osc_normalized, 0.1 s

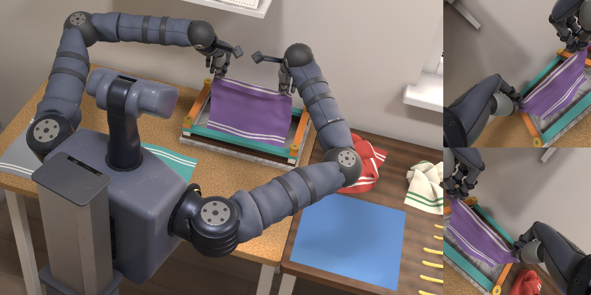R 643 -99 1011, 4 1 -100, 89 45 4, 0, tips 14 40 125, 21 50 126, 4 50 126, -13 47 122, -27 49 109. L 594 80 1011, 4 1 -100, -100 -5 -4, 0, tips 15 -41 125, 21 -52 126, 5 -51 126, -12 -47 122, -28 -49 109. Base. Camera -729 -630 2144, 65 33 -69, 52 -85 8

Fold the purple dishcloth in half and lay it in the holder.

[-0.040, -0.015, 0.058, 0.000, 0.000, 0.000, 1.00, 0.000, 0.000, 0.000, 0.000, 0.000, 0.000, 0.000, 0.000, 0.000, 0.000, 0.000, 0.000, 0.000, 0.000, 0.000, -0.040, -0.012, 0.057, 0.000, 0.000, 0.000, 1.00, 0.000, 0.000, 0.000, 0.000, 0.000, 0.000, 0.000, 0.000, 0.000, 0.000, 0.000, 0.000, 0.000, 0.000, 0.000, 0.000, 0.000, 0.000]
